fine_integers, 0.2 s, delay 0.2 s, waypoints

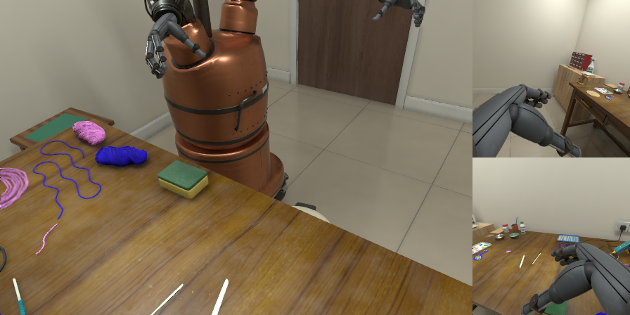R 373 -461 1006, 77 -9 -63, -7 -100 6, 81, tips 13 -10 103, 18 89 104, 3 90 105, -11 90 102. L 603 70 972, 8 -88 -46, -99 -4 -10, 81, tips 13 10 103, 18 -89 104, 3 -89 105, -11 -90 102. Camera 887 -903 1241, -55 60 -58, 78 62 -9
37256,-46122,100611,27577,-482,13152,8060,1252,-1034,10329,1776,8899,10427,330,8963,10528,-1055,8990,10218,60256,6984,97194,15656,-16046,10550,8060,1259,1026,10333,1776,-8897,10428,332,-8946,10527,-1057,-9014,10208

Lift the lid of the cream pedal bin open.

40048,-42730,92812,27781,-4422,13993,8060,1251,-1033,10330,1776,8897,10428,329,8961,10529,-1056,8988,10219,60248,6984,97220,15654,-16048,10549,8060,1259,1026,10333,1776,-8897,10428,332,-8946,10526,-1057,-9014,10208
